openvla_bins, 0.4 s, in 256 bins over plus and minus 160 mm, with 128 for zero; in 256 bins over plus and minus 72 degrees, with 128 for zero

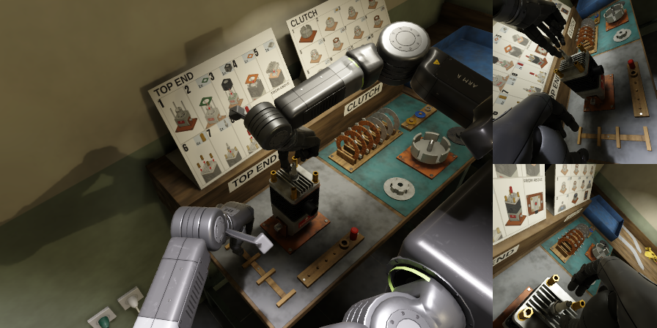R 116 -7 910, 10 68 72, 65 -59 47, 35, tips 15 22 124, 23 71 125, 6 71 125, -10 40 66, -21 40 59. L -5 166 802, 10 69 72, -35 70 -62, 15, tips 14 -26 124, 15 -68 125, 7 -44 75, -10 -40 66, -22 -39 59. Base. Camera 1787, -10 -69 -72

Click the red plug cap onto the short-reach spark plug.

179 145 117 123 98 95 92 128 128 128 128 128 128 128 128 128 128 128 128 128 128 128 160 73 151 127 120 120 41 128 128 128 128 128 128 128 128 128 128 128 128 128 128 128 128 128 128
